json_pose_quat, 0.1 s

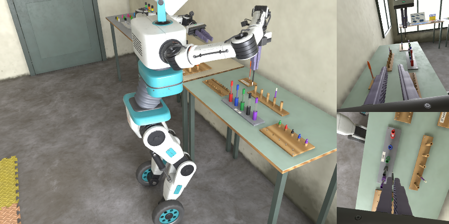R 443 -257 264, 1 0 -100, 99 16 1, 5. L 448 250 242, 20 -95 -24, -98 -21 0, 26. Base. Camera -386 -1405 890, 26 80 -54, 94 -34 -4
{"right": {"position": [0.443, -0.257, 0.264], "rotation": [0.003, 0.648, 0.761, 0.006], "gripper": 0.005}, "left": {"position": [0.448, 0.250, 0.242], "rotation": [0.388, 0.611, -0.497, 0.478], "gripper": 0.026}, "base": [0.000, 0.000, 0.000]}

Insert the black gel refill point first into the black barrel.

{"right": {"position": [0.422, -0.279, 0.263], "rotation": [0.000, 0.648, 0.761, 0.001], "gripper": 0.006}, "left": {"position": [0.448, 0.250, 0.243], "rotation": [0.388, 0.612, -0.497, 0.478]}}
